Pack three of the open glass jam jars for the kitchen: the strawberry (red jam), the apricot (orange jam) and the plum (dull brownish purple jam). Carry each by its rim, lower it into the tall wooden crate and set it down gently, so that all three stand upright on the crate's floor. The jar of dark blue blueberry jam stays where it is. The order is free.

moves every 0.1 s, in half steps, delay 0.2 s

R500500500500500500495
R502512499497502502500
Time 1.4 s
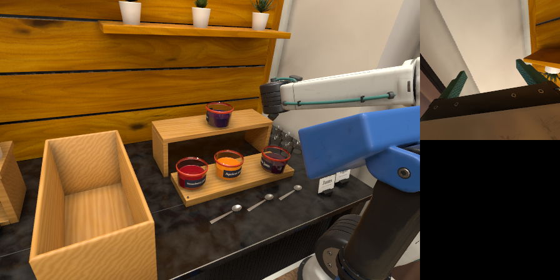C528 R584551450558507581420492559110

R502532496493504507482
R503546493488506514500
R504552492480508521486
R504554492477510526500
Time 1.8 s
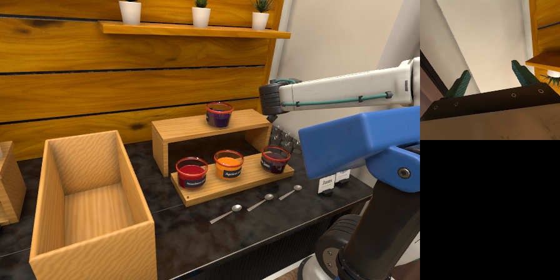C528 R584556449560512579421491561092

R503552491475510527485
R501550492475510527500
R502550489475510527486
R500552490477510526500
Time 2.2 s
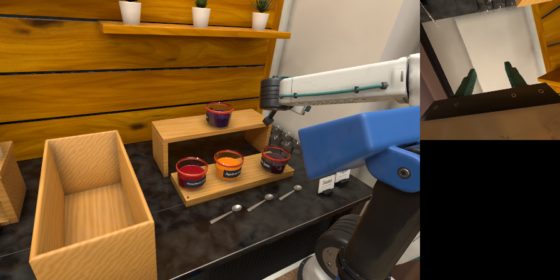C528 R585567447560537571428488568063

R500550490476510524489
R501550492474512525500
R500548490475512527500
R498550490477510526500
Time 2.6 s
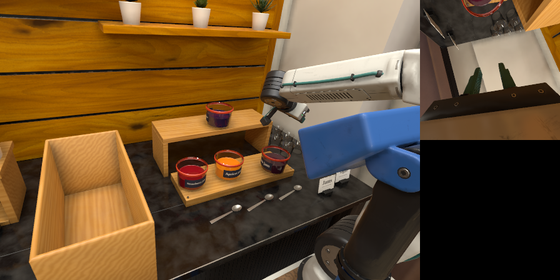C528 R585579445556560557436488576038

R498550490477510526500
R499548491475510527500
R499546491475510527497
R496546491477510526497
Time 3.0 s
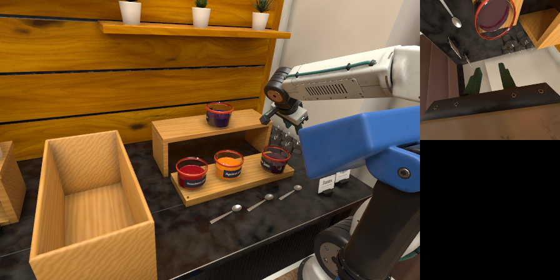C528 R585590443546579540445490583038

R496548491476510524500
R498550490476510524500
R496552491477510526500
R497550492482508520500
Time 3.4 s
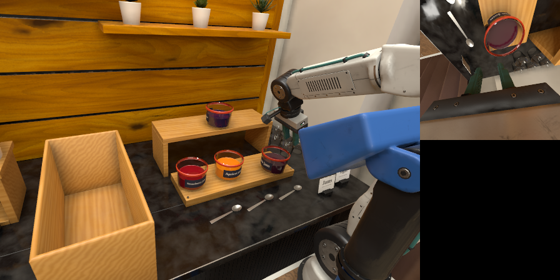C528 R584600441531593521453496588035

R499546496491504508500
R499532498
R500514500
R500502500500500500500
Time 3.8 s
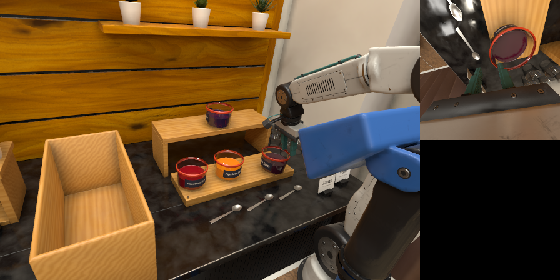C528 R584610440521597510458500591035

hold
hold
R498506504
R491516508
R491532508
